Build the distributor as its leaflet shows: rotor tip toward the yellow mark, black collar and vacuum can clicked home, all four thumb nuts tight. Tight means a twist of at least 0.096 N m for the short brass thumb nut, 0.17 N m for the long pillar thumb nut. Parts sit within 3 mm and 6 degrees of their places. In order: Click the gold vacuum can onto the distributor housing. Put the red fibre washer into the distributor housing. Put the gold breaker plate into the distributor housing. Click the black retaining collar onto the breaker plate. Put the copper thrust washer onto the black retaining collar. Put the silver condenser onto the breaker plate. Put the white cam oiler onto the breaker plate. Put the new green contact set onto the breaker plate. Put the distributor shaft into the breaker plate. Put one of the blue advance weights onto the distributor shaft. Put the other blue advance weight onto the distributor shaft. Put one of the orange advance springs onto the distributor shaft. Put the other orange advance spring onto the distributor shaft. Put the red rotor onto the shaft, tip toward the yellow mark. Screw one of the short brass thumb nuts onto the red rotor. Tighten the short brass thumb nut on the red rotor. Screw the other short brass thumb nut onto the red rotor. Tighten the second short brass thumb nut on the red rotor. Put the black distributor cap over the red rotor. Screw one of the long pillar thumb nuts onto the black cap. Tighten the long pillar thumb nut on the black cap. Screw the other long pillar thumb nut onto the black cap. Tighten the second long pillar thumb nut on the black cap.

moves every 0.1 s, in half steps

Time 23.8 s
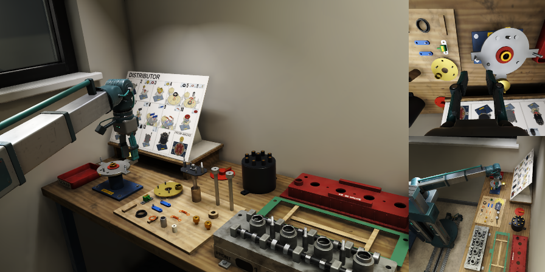C520 R431611527500600501424499565037e423557504

R642548458499504498500
R639558461499504498500
R634562462
R621566465
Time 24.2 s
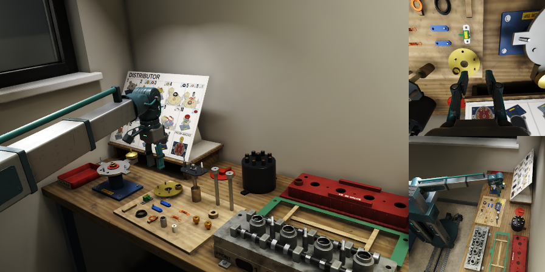C520 R453619521500600500425500566037e442564499

R605562469500502500500
R578552477
R552540484
hold
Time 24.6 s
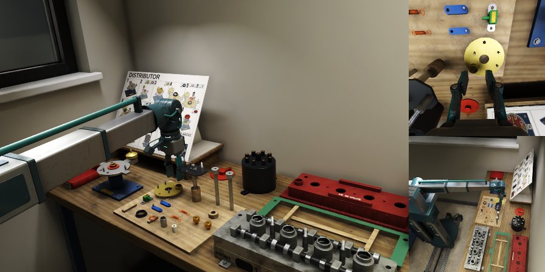C520 R467628517499600501426499567037e454571496

R513512497
hold
hold
hold
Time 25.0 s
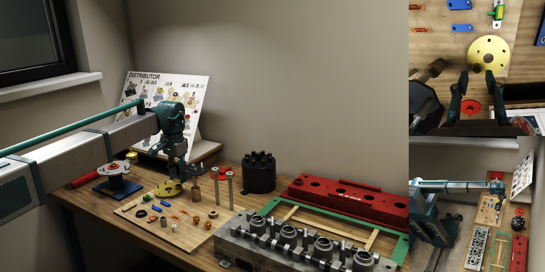C520 R469630517500600501426500567037e456573495

hold
R500506500
R500512500
R500526500
R500534500
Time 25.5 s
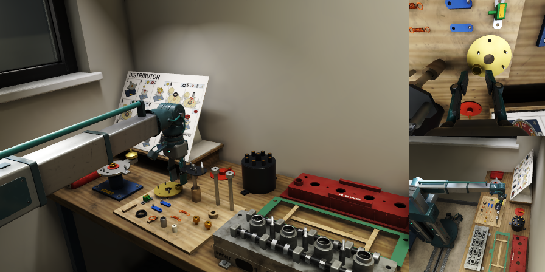C520 R469632517500600500426500567037e456574495

R500536500
R500528500
R500518500
hold
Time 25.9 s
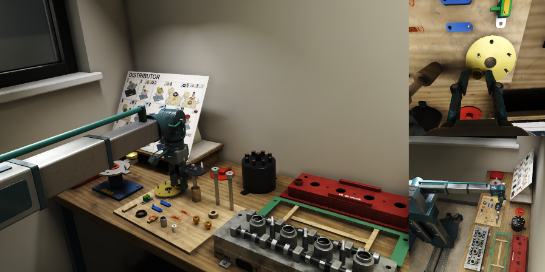C520 R469636517500600500426500567037e456578495

hold
hold
R500500500500502500478
hold
hold
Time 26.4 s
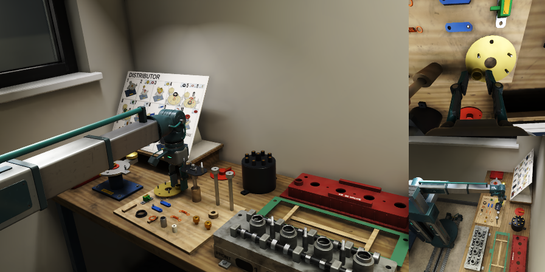C520 R469637517500600501426500567033e456579495

hold
hold
hold
hold
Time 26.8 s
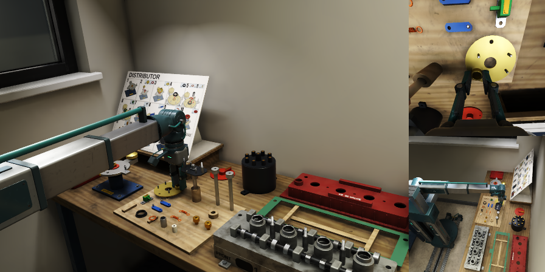C520 R469637517500600501426500568023e456579495

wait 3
R500490500
R498476501
R494448502
R484422506500498500500
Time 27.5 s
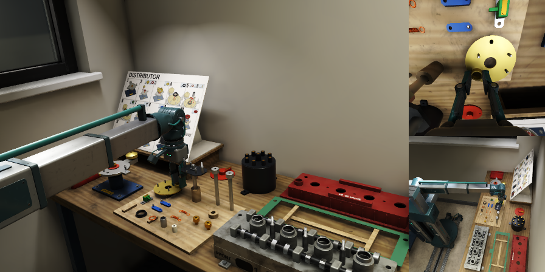C520 R468634517500600500426500568023e455576495

R459402514
R430394524
R403400535500498500500
R384412541498496501500
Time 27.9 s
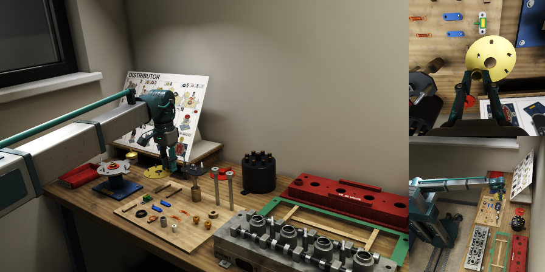C520 R460619520500600500426500567023e448563498

R372426546
R367440548500496503500
R361458551501496502500
R361476551
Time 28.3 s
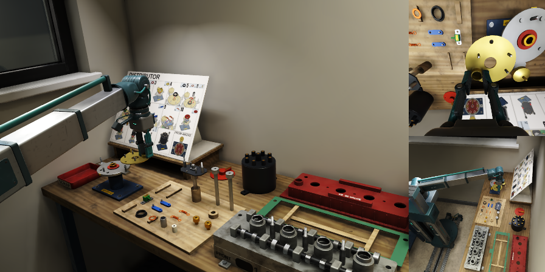C520 R440608527500600500424500565023e430554504

R374502544
R396524536500498500500
R430538524
R461538513
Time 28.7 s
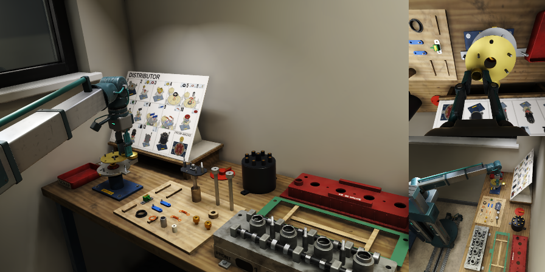C520 R422610533501600500424500564023e415556509

R481526506
R493514501
hold
R500500500
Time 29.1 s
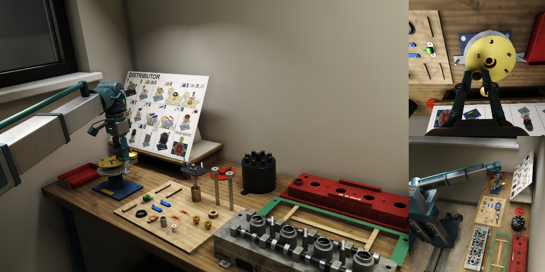C520 R420614534500600500423500564023e413559510

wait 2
R500502500501498502500
R500504500
R500506500
R500508500
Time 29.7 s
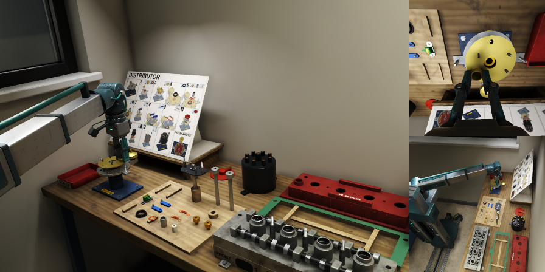C520 R420614534500600501423499564023e413559510

R500512500
R500516500
R500514500
hold
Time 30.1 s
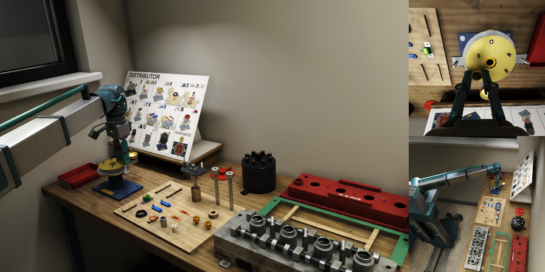C520 R420617534500600501423499564023e413561510

hold
hold
hold
R500502500
R500506500
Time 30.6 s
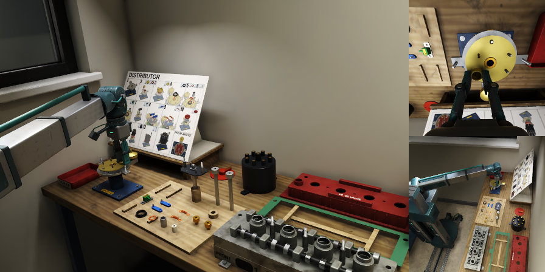C520 R420617534500600501423499564023e413562510

R500506500
hold
hold
hold
R500500500500500500510
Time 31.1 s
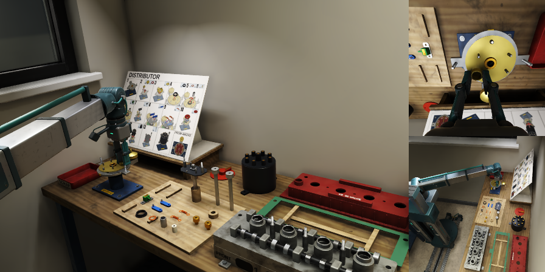C520 R420618534500600501423499564023e413563510

R500500500500500500506
hold
hold
hold
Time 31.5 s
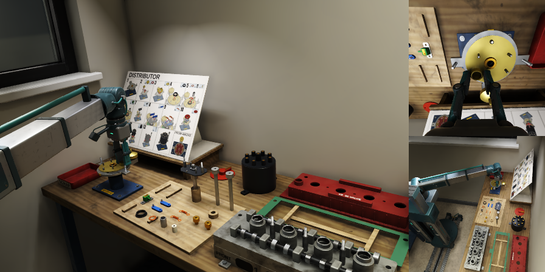C520 R420618534500600501423499564030e413563510

hold
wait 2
R500484497
R505466490500498500503
R515448463500490500500
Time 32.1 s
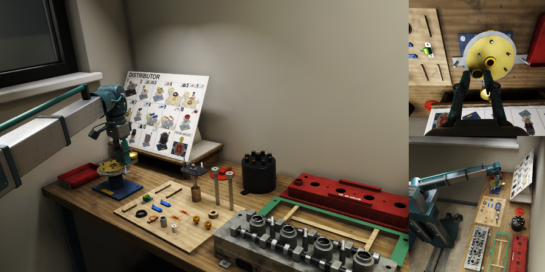C520 R420615534500600501423499563031e413561510

R529444430500480500508
R541466398500472500500
R549498377499468498505
R552532369499466498500
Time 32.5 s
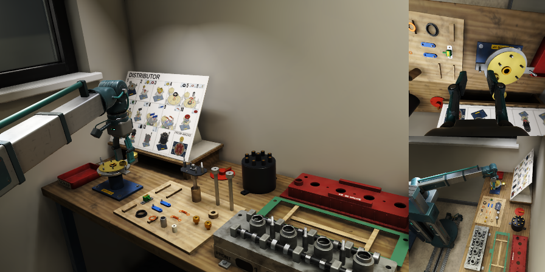C520 R427611518500600501414500552043e417556497

R554552367499464498500
R552566372498464501500
R549576374498466501500
R547582381500468500500
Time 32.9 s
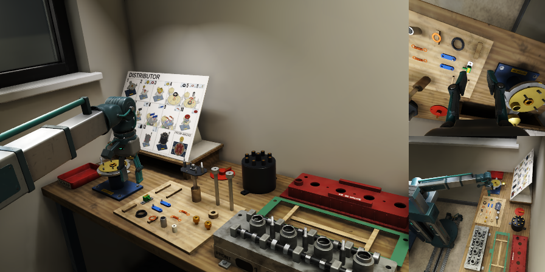C520 R435621498499600500406499534043e424564478

R545584388499470498503
R536572410499476498503
R525558438499484498503
R514536464
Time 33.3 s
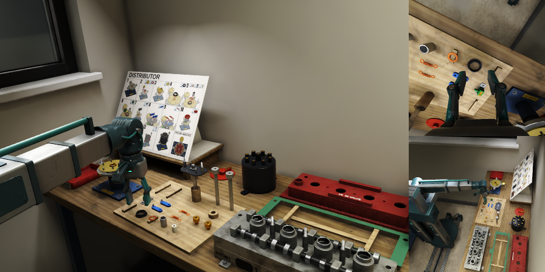C520 R440632485500600500403500523046e428574464

R507520483500496500500
hold
hold
R500500500
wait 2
R500510500
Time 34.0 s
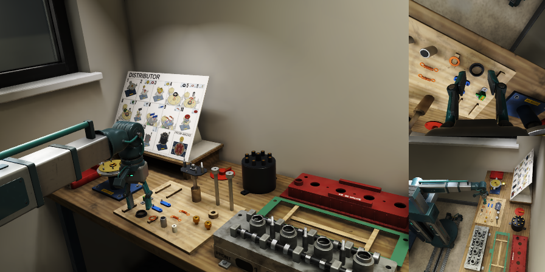C520 R441634483500600500402500521046e428576462

R500520500
R500530500
R500532500
R500524500
